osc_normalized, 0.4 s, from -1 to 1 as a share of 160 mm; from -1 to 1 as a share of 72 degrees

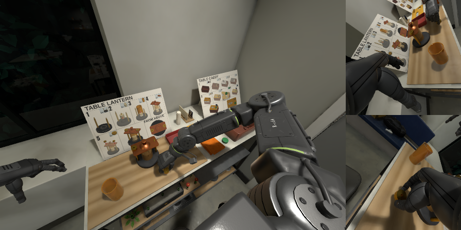R 357 -135 50, -1 0 -100, 12 99 0, 11, tips 12 23 105, 12 55 105, 5 38 52, -9 36 47, -18 35 43. L 439 235 206, 0 0 -100, -53 85 0, 81, tips 13 11 103, 20 -89 104, 5 -90 105, -9 -34 55, -18 -33 50. Base. Camera 128 -41 590, 67 -37 -64, -49 -87 0

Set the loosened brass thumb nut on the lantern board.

[-0.003, -0.001, -0.083, 0.004, -0.006, -0.023, 1.00, 0.000, 0.000, 0.000, 0.000, 0.000, 0.000, 0.000, 0.000, 0.000, 0.000, 0.000, 0.000, 0.000, 0.000, 0.000, -0.002, -0.001, 0.001, 0.000, 0.000, 0.000, -1.00, 0.000, 0.000, 0.000, 0.000, 0.000, 0.000, 0.000, 0.000, 0.000, 0.000, 0.000, 0.000, 0.000, 0.000, 0.000, 0.000, 0.000, 0.000]
